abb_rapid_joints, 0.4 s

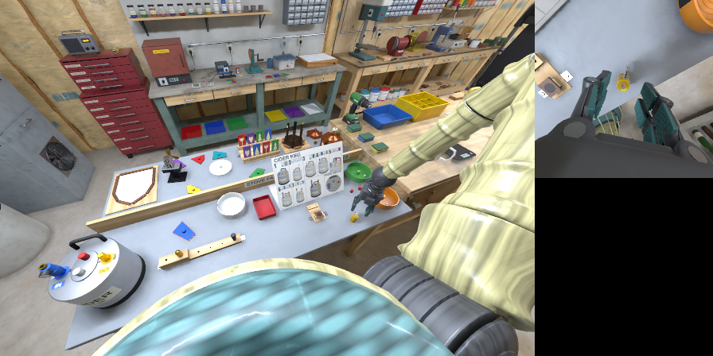R joints 145 51 -31 119 -78 -15 71, 415 -624 108, 1 0 -100, -76 -65 -1, 51. Torso joints 814. Base. Head -20 48. Camera 125 -30 861, 63 -23 -74, -34 -94 0
MoveAbsJ [145.2,50.8,-30.7,119.0,-78.2,-14.8,71.2], vmax, fine, tool0;
g_MoveTo 51.3;
Set_torso [814.1];
Set_base [0.0,0.0,0.0];
Set_head [-20.0,48.0];

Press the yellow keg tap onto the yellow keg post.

MoveAbsJ [144.2,50.5,-30.4,118.9,-78.6,-14.1,71.8], vmax, fine, tool0;
Set_base [-0.1,0.0,0.0];
Set_head [-19.8,48.0];
